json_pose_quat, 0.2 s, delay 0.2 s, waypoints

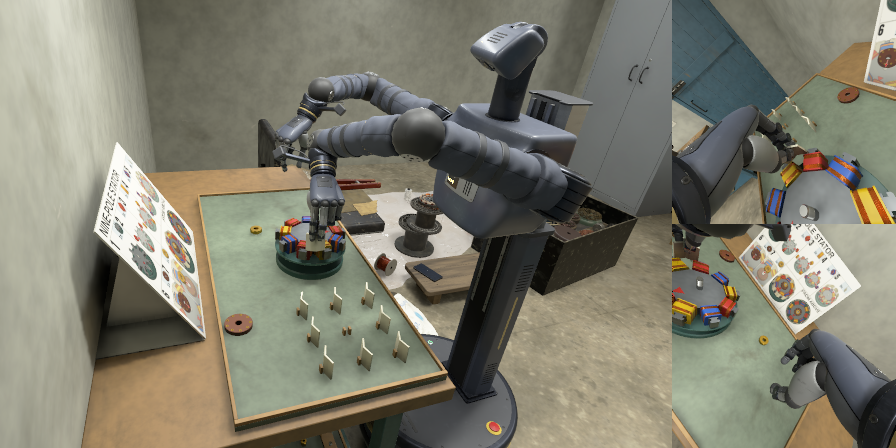R 481 -289 175, 0 1 -100, 92 39 0, 20, tips 15 22 124, 15 72 126, 6 44 74, -10 40 66, -21 39 59. L 509 26 135, 9 26 -96, -19 -94 -27, 0, tips 15 -40 124, 23 -51 126, 6 -52 125, -10 -42 56, -22 -42 51. Base. Camera 795 808 628, -34 -81 -48, -93 34 9
{"right": {"position": [0.481, -0.289, 0.175], "rotation": [0.001, -0.553, -0.833, -0.003], "gripper": 0.020, "thumb": [0.015, 0.022, 0.124], "index": [0.015, 0.072, 0.126], "middle": [0.006, 0.044, 0.074], "ring": [-0.010, 0.040, 0.066], "little": [-0.021, 0.039, 0.059]}, "left": {"position": [0.509, 0.026, 0.135], "rotation": [0.133, -0.985, 0.101, -0.031], "gripper": 0.000, "thumb": [0.015, -0.040, 0.124], "index": [0.023, -0.051, 0.126], "middle": [0.006, -0.052, 0.125], "ring": [-0.010, -0.042, 0.056], "little": [-0.022, -0.042, 0.051]}, "base": [0.000, 0.000, 0.000]}

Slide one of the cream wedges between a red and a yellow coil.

{"right": {"thumb": [0.016, 0.022, 0.124], "middle": [0.006, 0.043, 0.074], "ring": [-0.010, 0.040, 0.065]}, "left": {"position": [0.509, 0.025, 0.132], "thumb": [0.016, -0.054, 0.119], "index": [0.022, -0.044, 0.123], "middle": [0.005, -0.046, 0.122], "ring": [-0.010, -0.042, 0.057], "little": [-0.021, -0.041, 0.052]}}
